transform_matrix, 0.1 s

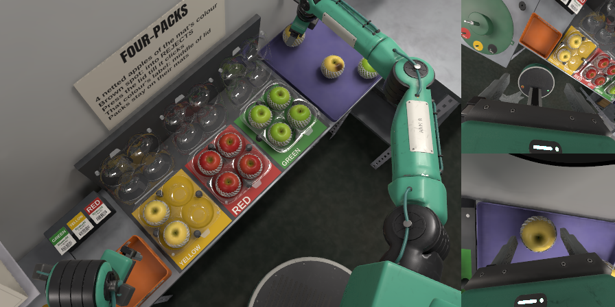R 514 -859 62, 18 -10 -98, -6 -99 9, 86. L 576 73 406, 0 0 -100, 0 -100 0, 110. Base. Camera 380 -12 1193, 13 -29 -95, -92 -40 0
right matrix: 0.982 -0.056 0.178 0.514 -0.038 -0.994 -0.102 -0.859 0.183 0.093 -0.979 0.062; gripper: 0.086
left matrix: 1.000 0.000 -0.002 0.576 0.000 -1.000 0.002 0.073 -0.002 -0.002 -1.000 0.406; gripper: 0.110
base: 0.000 0.000 0.000

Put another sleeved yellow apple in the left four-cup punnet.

right matrix: 0.983 -0.056 0.177 0.513 -0.039 -0.994 -0.098 -0.859 0.181 0.089 -0.979 0.053; gripper: 0.082
